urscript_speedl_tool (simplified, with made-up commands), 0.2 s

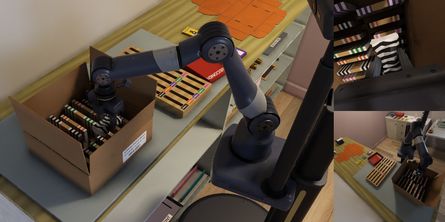R -145 940 890, 0 100 -1, 83 0 -56, 40. Base. Camera 1121, 4 70 71, 100 -6 0

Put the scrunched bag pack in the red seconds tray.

speedl(in_tool([0.056, -0.002, -0.144, -0.01, 0.01, -0.53]), a=5)
rq_move(163)
set_base([0.000, 0.000, 0.00])
